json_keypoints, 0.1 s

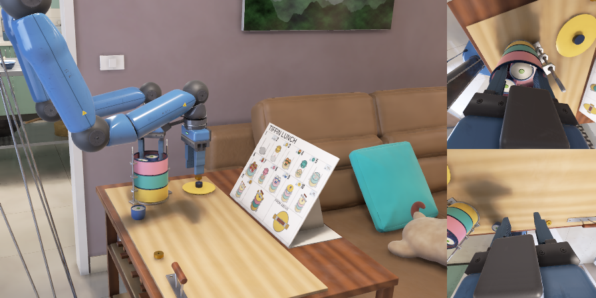R 518 -141 1017, 0 0 -100, 7 -100 0, 51. L 472 162 958, 0 0 -100, 90 -44 0, 57. Base. Camera 3 -1484 1539, 39 87 -31, 91 -40 3
{"right": {"points": [518.0, -140.8, 1136.5, 515.9, -105.2, 1016.6, 521.0, -175.8, 1016.4]}, "left": {"points": [472.1, 161.4, 1077.8, 506.9, 145.1, 957.9, 438.0, 178.7, 957.8]}, "base": [0.0, 0.0, 0.000]}

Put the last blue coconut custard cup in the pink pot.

{"right": {"points": [518.2, -140.8, 1136.5, 516.0, -105.3, 1016.5, 521.1, -175.8, 1016.4]}, "left": {"points": [471.9, 161.4, 1077.9, 509.2, 144.0, 958.0, 435.7, 179.8, 957.8]}, "base": [0.2, 0.0, 0.000]}
